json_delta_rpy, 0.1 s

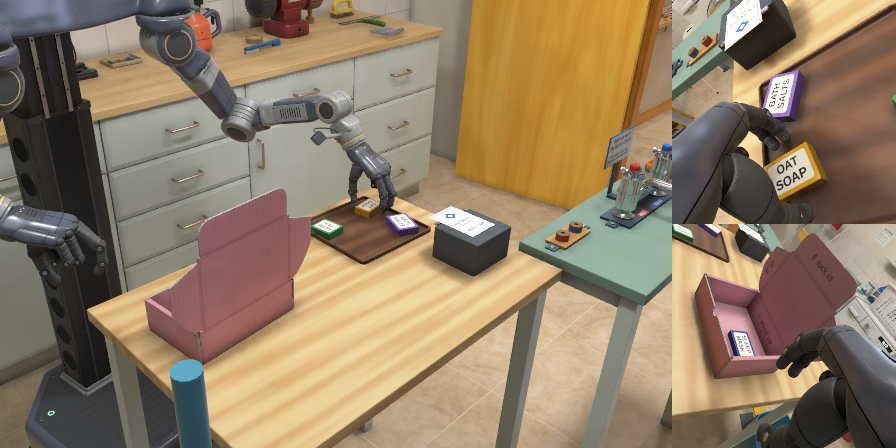R 438 -301 164, 18 19 -97, 67 70 26, 57, tips 15 10 124, 24 83 125, 6 82 125, -10 40 66, -21 39 60. L 510 405 29, 0 0 -100, -100 -5 0, 65, tips 15 -7 124, 24 -88 126, 6 -87 126, -10 -40 66, -22 -39 60. Base. Camera 1305 -756 741, -53 70 -48, 79 61 1

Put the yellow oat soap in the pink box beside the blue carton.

{"right": {"grip": 0.59}, "left": {"grip": 0.60, "thumb": {"thumb_x": 0.0, "thumb_y": -1.7, "thumb_z": 0.0}, "index": {"index_x": 0.0, "index_y": 1.5, "index_z": 0.0}, "middle": {"middle_x": 0.0, "middle_y": 1.7, "middle_z": 0.0}}}
